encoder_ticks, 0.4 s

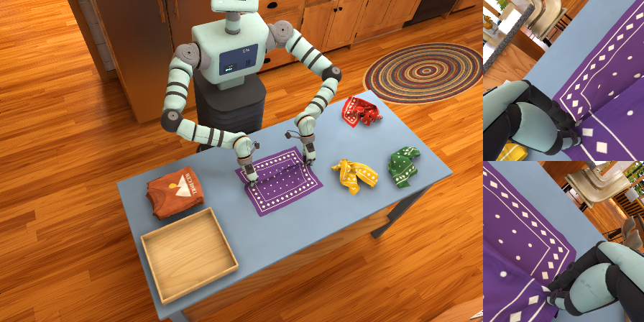R joints 72 49 -79 95 61 -73 98, 568 -146 885, 0 0 -100, 100 -2 0, 0, tips 13 30 105, 18 40 105, 3 37 105. L joints 66 44 -69 92 60 -78 93, 574 129 886, 0 0 -100, -100 0 0, 0, tips 13 -28 105, 18 -40 105, 7 -41 106. Torso joints 275. Base. Camera 1184 -519 2098, -50 26 -82, 42 91 3
2867,2602,1147,3129,2737,1220,3167,0,13,30,105,18,40,105,3,37,105,2804,2550,1257,3096,2733,1161,3102,0,13,-28,105,18,-40,105,7,-41,106,275,0,0,2048

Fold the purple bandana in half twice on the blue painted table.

2872,2606,1149,3133,2746,1215,3164,0,15,52,96,15,26,98,5,31,101,2808,2553,1260,3102,2741,1154,3103,0,15,-54,94,16,-27,98,4,-32,101,275,0,0,2048
